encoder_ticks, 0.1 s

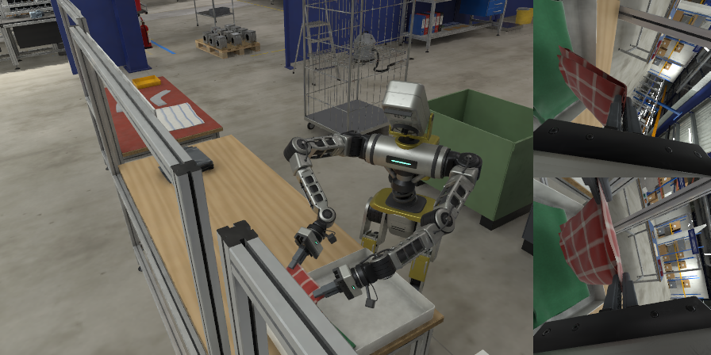R joints 107 26 -129 91 -154 56 31, 662 -166 1024, 91 -13 -40, 37 -21 90, 4. L joints 74 -2 -50 25 -85 39 -136, 733 -41 1024, 57 -72 -40, 37 -21 91, 5. Torso joints 429. Base. Camera 1543 361 1977, -71 -49 -51, -54 84 -6
3263,2340,582,3088,301,2690,2404,4,2894,2025,1485,2331,1085,2489,500,5,429,0,0,2048

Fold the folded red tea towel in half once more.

3263,2339,582,3087,300,2691,2404,3,2894,2024,1486,2329,1086,2489,497,4,429,5,0,2048
